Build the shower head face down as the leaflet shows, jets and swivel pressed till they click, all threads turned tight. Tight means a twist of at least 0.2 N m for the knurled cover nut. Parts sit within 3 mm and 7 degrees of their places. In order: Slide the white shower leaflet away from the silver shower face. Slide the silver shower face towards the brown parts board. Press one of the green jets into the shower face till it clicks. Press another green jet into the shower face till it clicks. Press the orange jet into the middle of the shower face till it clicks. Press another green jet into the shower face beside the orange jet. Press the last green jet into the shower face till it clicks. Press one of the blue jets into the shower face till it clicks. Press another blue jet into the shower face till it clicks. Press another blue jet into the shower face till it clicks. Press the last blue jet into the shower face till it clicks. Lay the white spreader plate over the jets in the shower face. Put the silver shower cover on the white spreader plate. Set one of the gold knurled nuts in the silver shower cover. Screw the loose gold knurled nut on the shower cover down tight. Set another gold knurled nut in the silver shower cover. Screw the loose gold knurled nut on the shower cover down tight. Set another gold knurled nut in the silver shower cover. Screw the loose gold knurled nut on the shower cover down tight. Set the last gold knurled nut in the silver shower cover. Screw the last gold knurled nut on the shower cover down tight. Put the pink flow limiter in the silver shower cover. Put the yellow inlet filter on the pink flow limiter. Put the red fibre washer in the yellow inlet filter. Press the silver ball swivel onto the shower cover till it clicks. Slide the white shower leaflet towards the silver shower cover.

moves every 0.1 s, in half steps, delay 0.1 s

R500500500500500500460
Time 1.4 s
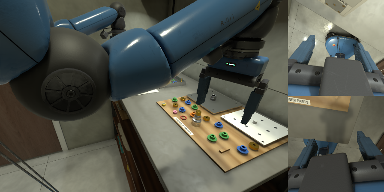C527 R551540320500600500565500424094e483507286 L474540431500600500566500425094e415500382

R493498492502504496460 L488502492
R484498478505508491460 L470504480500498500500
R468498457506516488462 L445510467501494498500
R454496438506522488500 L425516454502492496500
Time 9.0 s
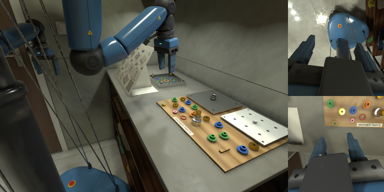C527 R530539399514599509556500417051e463517354 L373558438500600500600500491094e367510359

hold
hold
hold
hold
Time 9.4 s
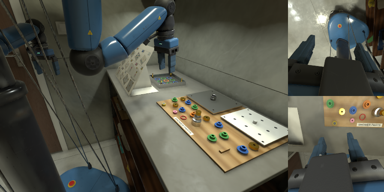C527 R530539399514599509556500417051e463517354 L373558438500600500600500491094e367510359

hold
hold
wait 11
R500506500e500506500 L500506500e500506500
R500520500e500520500 L500520500e500520500
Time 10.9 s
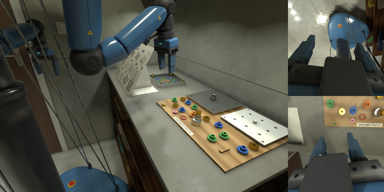C527 R530539399514599509556500417051e463517354 L373558438500600500600500491094e367510359

R500536500e499534498 L500536500e500534500
R500546500e496540498 L500546500e499540498
R500548500e496540498 L500548500e499540498
R500544500e499540498 L500544500e500540500
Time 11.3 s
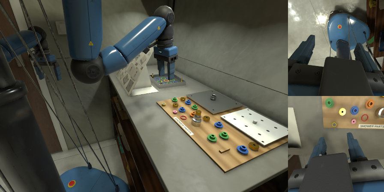C527 R530548399514599509556500417051e462524354 L373567438500600500600500491094e367516359

R500540500e500540500 L500540500e500540500
R500538500e500540500 L500538500e500540500
R500536500e500540500 L500536500e500540500
R500532500e503540501 L500532500e500540500
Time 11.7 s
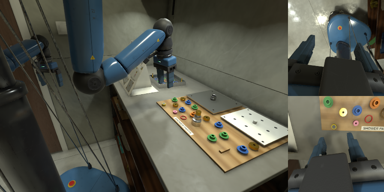C527 R530557399514599509556500417051e462533353 L373576438500600500600500491094e367525359

R500520500e505536504 L500520500e501536502
hold
hold
hold
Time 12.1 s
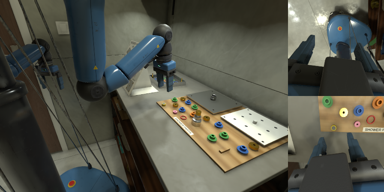C527 R530560399514599509556500417051e463539354 L373579438500600500600500491094e367532359

hold
hold
E493500
E471500
E442500
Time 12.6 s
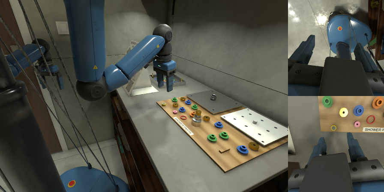C527 R530561399514599509556500417051e463539354 L373579438500600500600500491094e367532359

E419500
E415500
E434500
hold
